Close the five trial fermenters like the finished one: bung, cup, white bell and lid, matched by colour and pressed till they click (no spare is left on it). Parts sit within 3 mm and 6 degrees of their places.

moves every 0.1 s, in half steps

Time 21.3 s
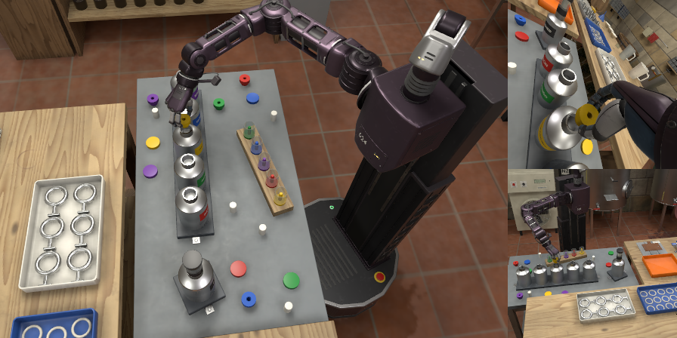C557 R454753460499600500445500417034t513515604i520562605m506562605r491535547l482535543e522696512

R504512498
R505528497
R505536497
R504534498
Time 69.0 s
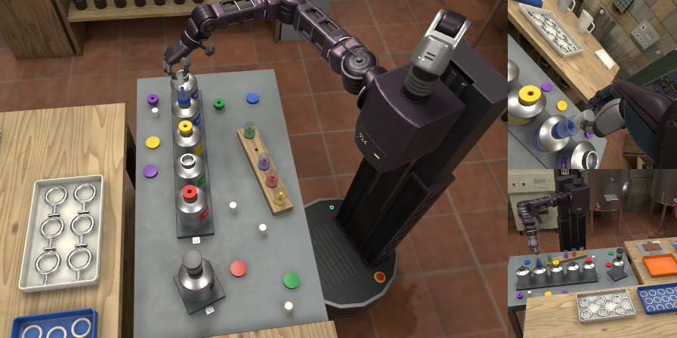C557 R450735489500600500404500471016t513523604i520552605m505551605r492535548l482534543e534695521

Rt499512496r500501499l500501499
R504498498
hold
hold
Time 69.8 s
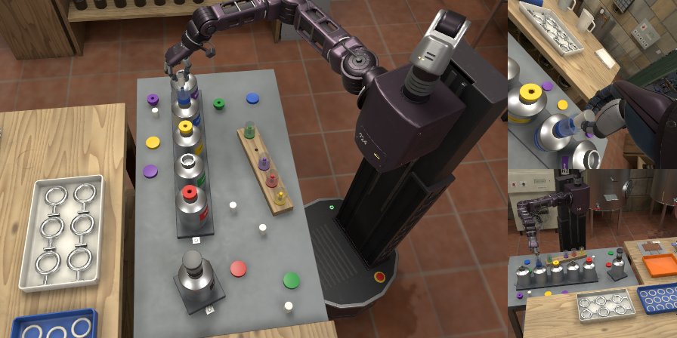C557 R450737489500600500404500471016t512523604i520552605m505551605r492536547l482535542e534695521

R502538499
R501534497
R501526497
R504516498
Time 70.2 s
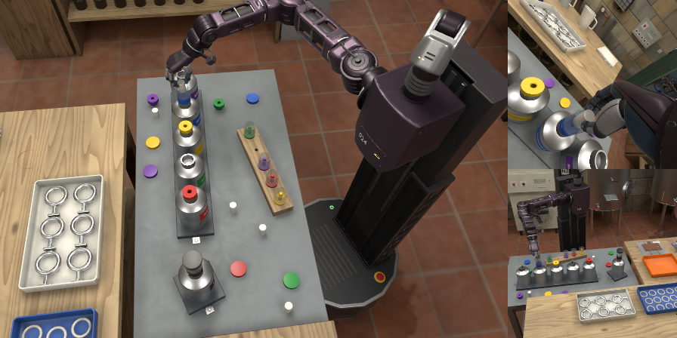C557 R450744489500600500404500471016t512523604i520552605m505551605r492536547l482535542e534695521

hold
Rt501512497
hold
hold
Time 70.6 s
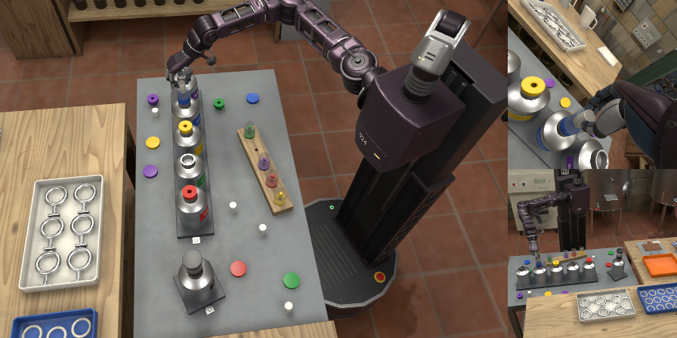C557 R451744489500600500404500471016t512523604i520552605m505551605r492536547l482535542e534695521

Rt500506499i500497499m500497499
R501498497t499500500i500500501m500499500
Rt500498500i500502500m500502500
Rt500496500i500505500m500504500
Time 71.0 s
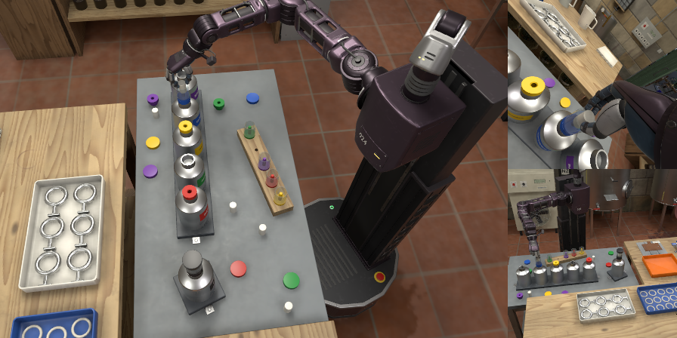C557 R451744489500600500404500471020t512520604i520553606m505553605r492536547l482535542e534695521

Rt500491500i500513500m500513500r500500501l500500501
Rt501491500i500512500m500512500r500497503l500498504
Rt501496500r500498505l500499503
Ri500502500r500499503l501499505
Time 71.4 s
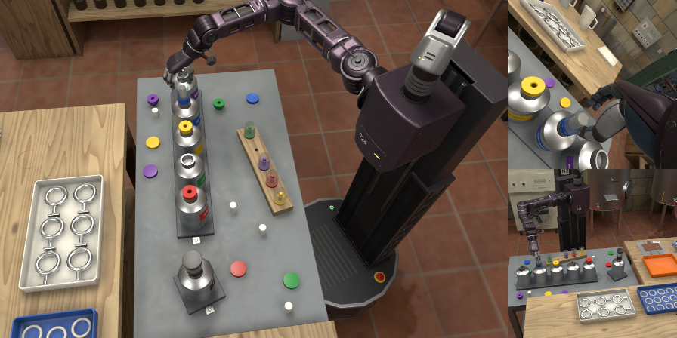C557 R450744489500600500404500471039t513513604i520565606m505565605r492533551l482534546e534695521

Rr500500502
Rr500500502l500499503
Rl500499502
Rr500500502l500500501
Rr500500502l500500501
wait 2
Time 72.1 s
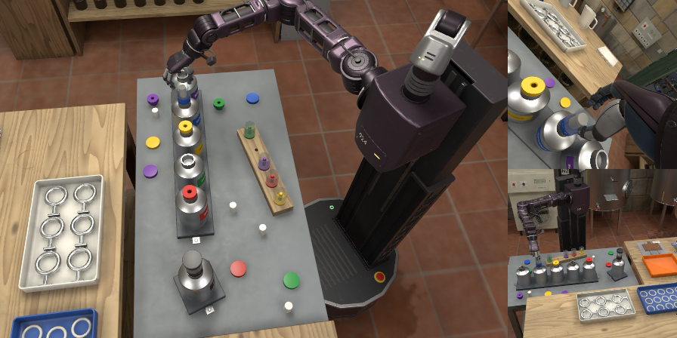C557 R450744489500600500404500471038t513514604i520565606m505565605r492533554l482533550e534695521

R510478508500506500500t500488500i500512500m500511500r500500501
R521462521500512500500t500487500i500513500m500512500
R545470545500522500500
R564496567500532500500e571478535
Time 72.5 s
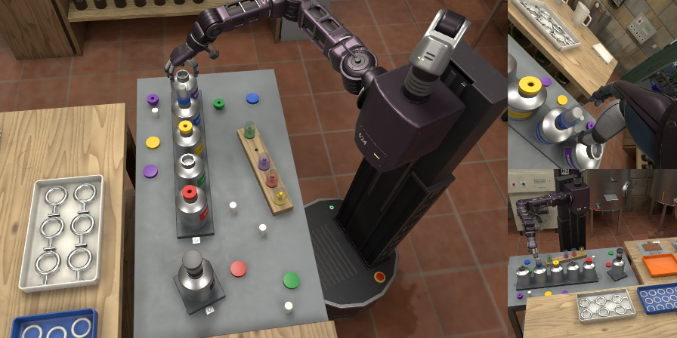C557 R455739494500600500402500479061t513502604i520577606m505576605r492533555l482533550e540693524

R569524574500538500500
R564546567499540498500
R556566555499540498500
R549582548500538500500
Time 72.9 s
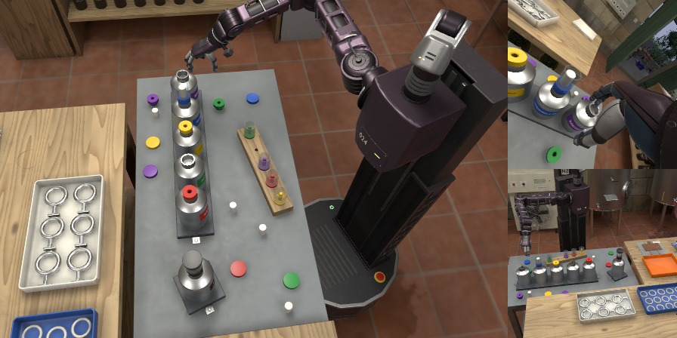C557 R468747508500600500400500507064t513501604i520577606m505577605r492533555l482533550e553689529

R541596541502530499500
R534604535502520499500
R525610526500510500500
R520612519500504500500
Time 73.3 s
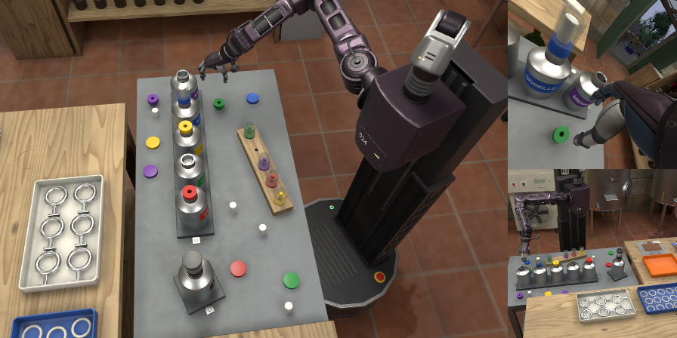C557 R475769516500600500403500522064t513501604i520577606m505577605r492533555l482533550e552690530

R513602509
R507588506
R503566501
R502544499
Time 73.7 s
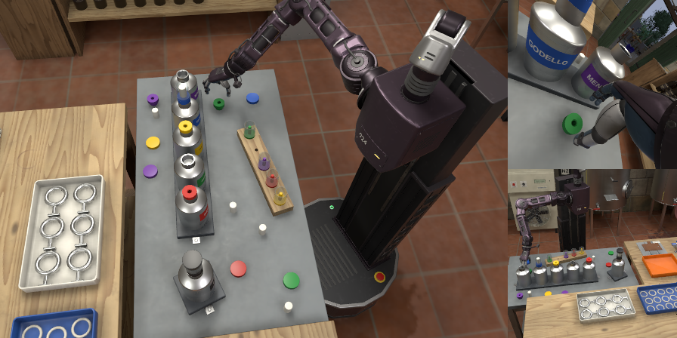C557 R477787518500600500403500523064t513501604i520577606m505577605r492533555l482533550e545696527

R501520497
hold
hold
hold
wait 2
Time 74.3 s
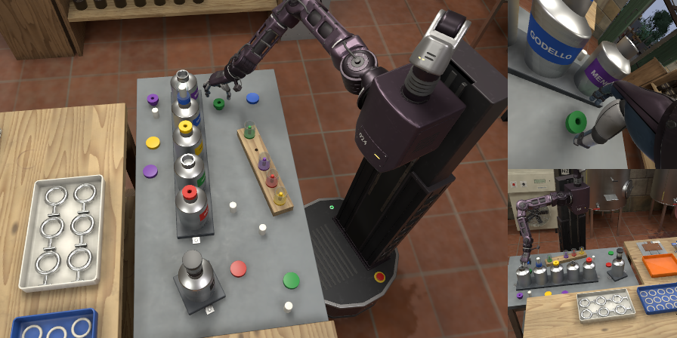C557 R477790518500600500403500523064t513501604i520577606m505577605r492533555l482533550e543697526

R499524498t500506500i500497500m500495500
R499548498
R499552498t500506500i500497500m500495500
R500538500t500505500i500497500m500495500
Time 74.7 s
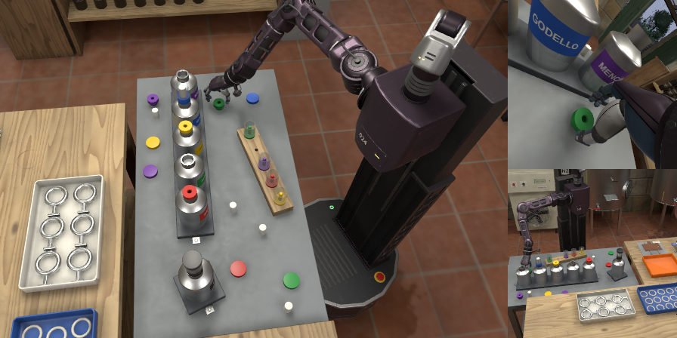C557 R476798518500600500403500523055t513506604i520575606m505573605r492533555l482533550e538700524

R502520499t500505500i500497500m500495500
Rt500505500i500497500m500495500
Rt500505500i500497500m500495500
Rt500504500i500496500m500495500
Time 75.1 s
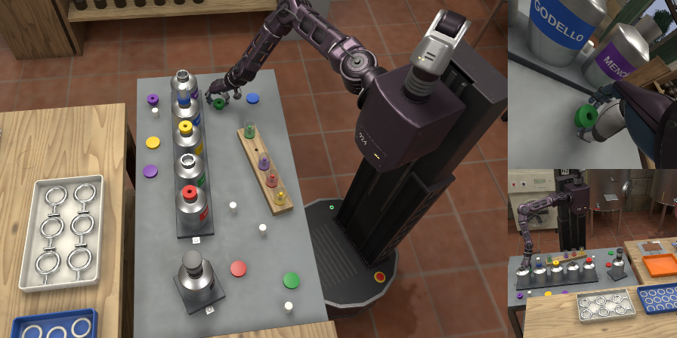C557 R477800518500600500403500523044t513512604i520571606m505567605r492533555l482533550e537701522

Rt500504500m500495500
Rt500504500i500496500m500495500
Rt500499500i500495500m501500500
Ri500495500
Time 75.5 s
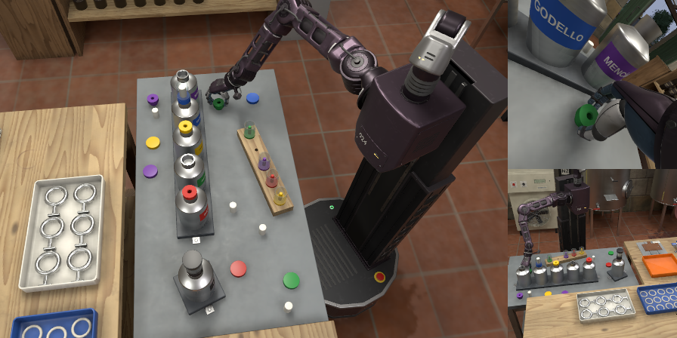C557 R477800518500600500403500523039t513513605i520566606m505563606r492533555l482533550e537701522

Ri500494500
Ri500494500
Ri500496500
Rt500506499i500498499m499497499
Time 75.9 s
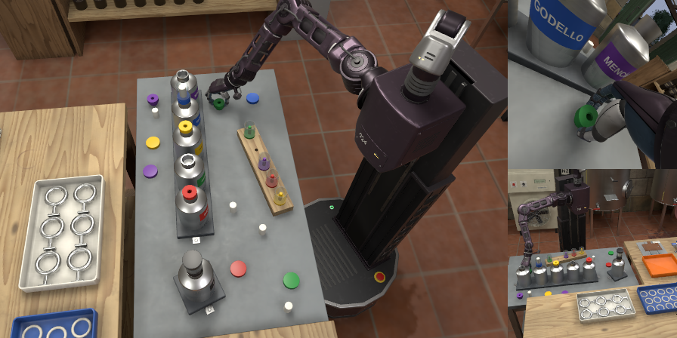C557 R477800518500600500403500523039t513511604i520561606m506564606r492533555l482533550e537701522

Rt500509499i500498499m499496499r500500498l501500498
hold
Rt501508499i499495499m500496499r500500497
Rt501509499i499494499m500495499l500500498
Rt501511499i499493499m500494499r500500498
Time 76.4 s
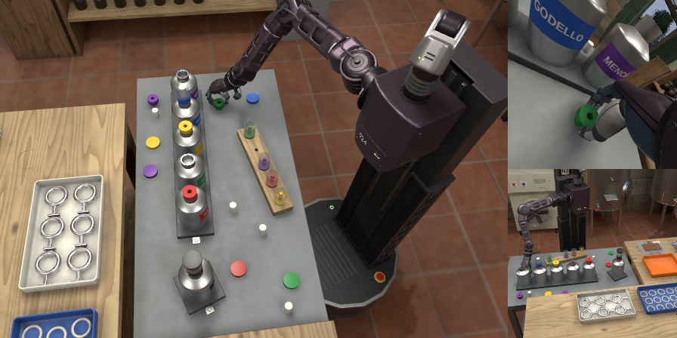C557 R477800518500600500403500523035t513514604i520561605m505562605r492533553l483533548e537701522

Rm500495499r500500498l500500498
R500494496i499494499r500500498l501500498
R501474493500496500500r500500498
R503450483500492500500r500500498l500501498
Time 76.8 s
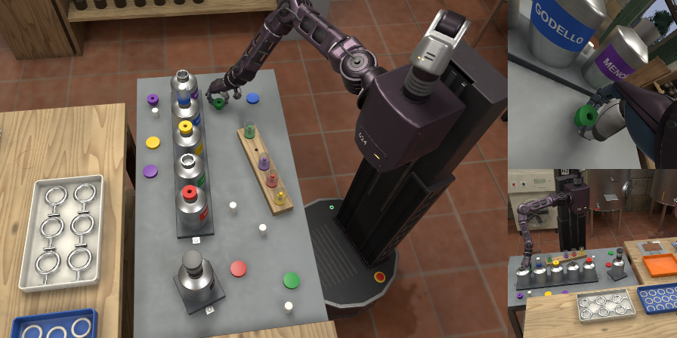C557 R476798517500600500402500522034t513514605i520561605m505562605r492533550l483533545e538701523

R508430461500482500500
R510418436500474500500
R508418417500466500500t501511498r499501499l500501499
R505426410500464500500t501513498i500493499m500494499
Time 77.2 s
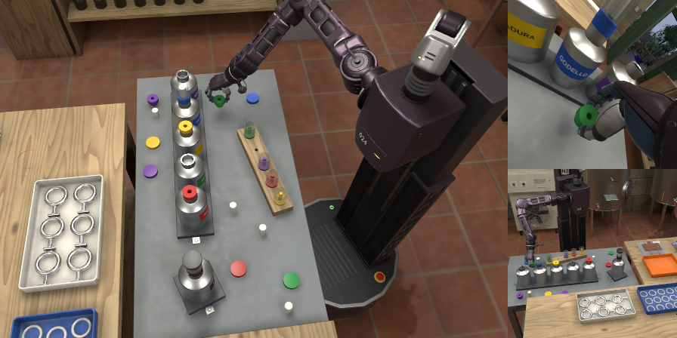C557 R478783506500600500400500505034t513514605i520561605m505562605r492533549l482534544e546694528

R501434407500462500500t501514497m500494498
R498440406500460500500t501515497i499492498m500493498r500501499l500501499
R495446408500460500500
R492450407499460498500r500501499
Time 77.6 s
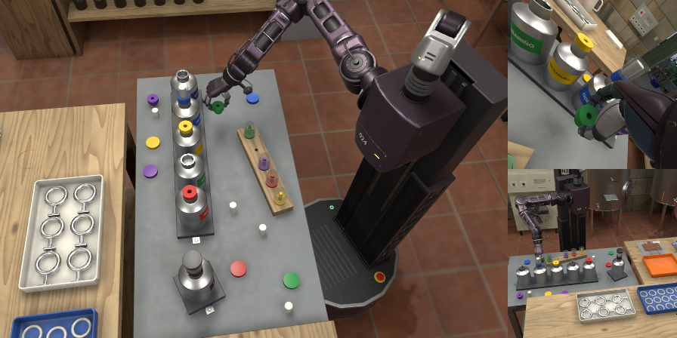C557 R478770487500600501402500478033t513515604i520561605m505561605r492535548l482535543e547692527

R490454408499460498500t500512498i499494499m500495498r500501499
R488456407498460501500t500510499i500495499m500496499
R482458405498460501500r500501500
R477460403500460500500
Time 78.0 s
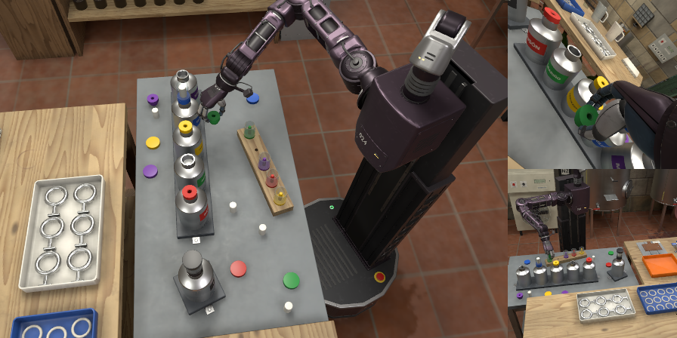C557 R475761469500600500412500452034t513514605i520561605m505562605r492536547l482535543e540694525

R472464401500460500500
R466466399500460500500
R461468397500462500500
R455472398500464500500
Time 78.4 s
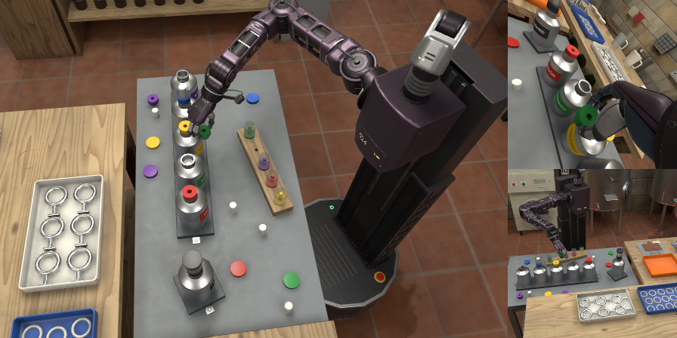C557 R469754448500600500429501429034t512514605i520561605m505562605r492536547l482535543e527701516

R453482407498470501500e431520433
R457490421498476501500t501512498i499494499m500495498
R468500444501484502500t502514497i499493499m500494498
R480508465501490502500t502515497m500493498
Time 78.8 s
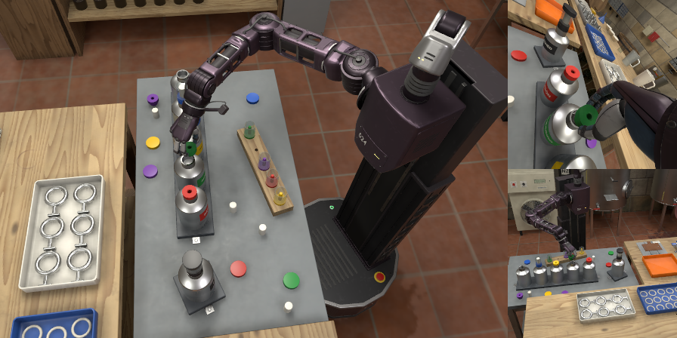C557 R460752432501600500443500418034t513514605i520561605m506562605r492536547l482535543e515705502

R489506485t501512498m500494499
Rt500510499i499494499m500495499
hold
hold
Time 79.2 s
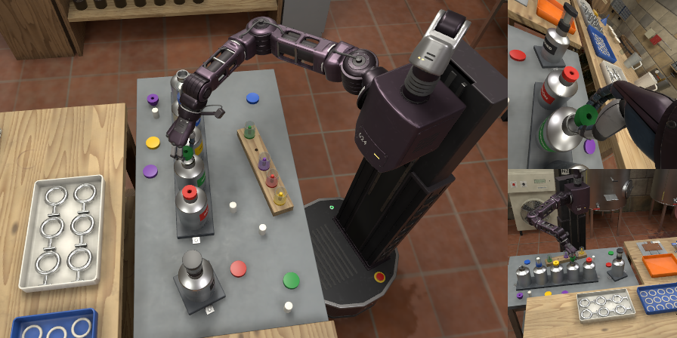C557 R458753430500600500445500417034t513514605i520561605m506562605r492536547l482535543e513705500

Ri499495499
hold
hold
R504514498
R502528499
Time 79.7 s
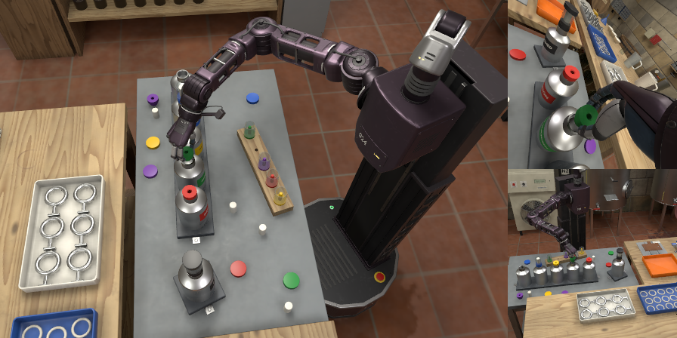C557 R458755430500600500445500417034t513514605i520561605m506562605r492536547l482535543e513706500

R502536499
R502534499
R504524498
R504514498
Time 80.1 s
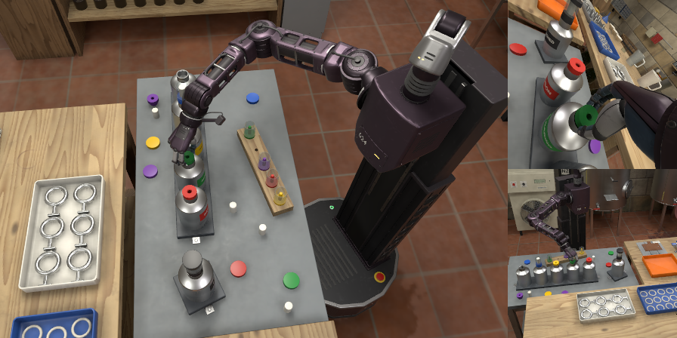C557 R458761430500600500445500417035t513514605i520561605m506562605r492536547l482535543e513708500

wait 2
Rt501509498i500496499m500496499
Rt500503500i500499500m500499500
Rt500499500i500501500m500501500
Rt500497500i500503500m500503500
Rt500495500i500505500m500505500
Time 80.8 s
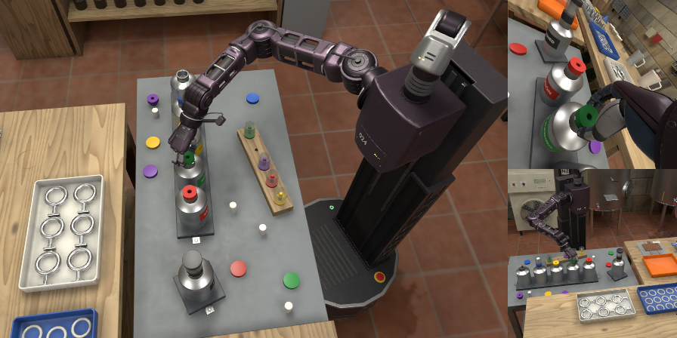C557 R458761430500600500445500417039t512511605i520562605m506563605r492536547l482535543e513708500

Rt500493500i500509500m500508500r500500501l500498502
Rt500497500i500507500m500506500r500498505l500499502
Rr500499504l500498505
R502496499t500502500i500501500l500499503
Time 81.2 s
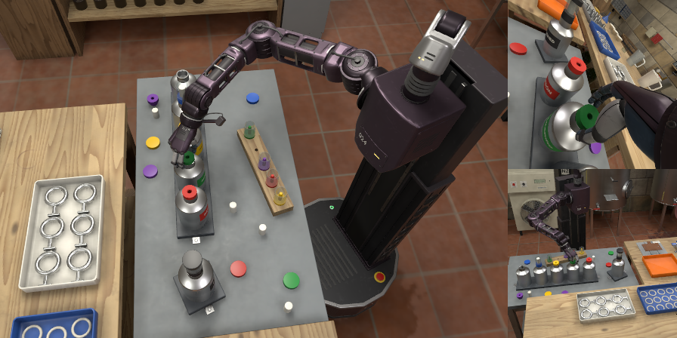C557 R458761430500600500445500417051t512507605i520570605m506570605r492534551l482534545e513708500

R502478499r500498503l501498503
R499462494r500498503l501499502
R486472474
R473494455l500500501
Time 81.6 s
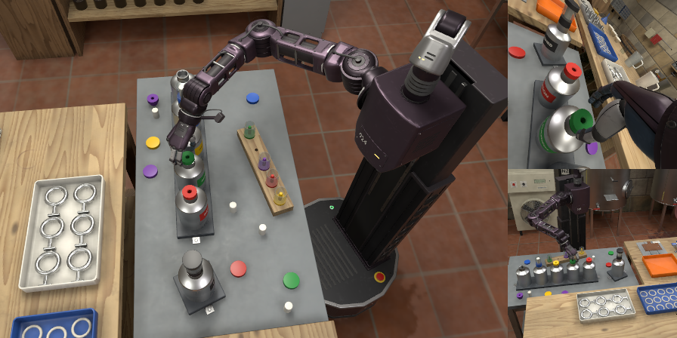C557 R457757428500600500445500417050t512508605i520571606m506571605r492533554l482532549e512707498

R477518464r500501501
R491530485l500501501
R501534497
R503530503r500500501
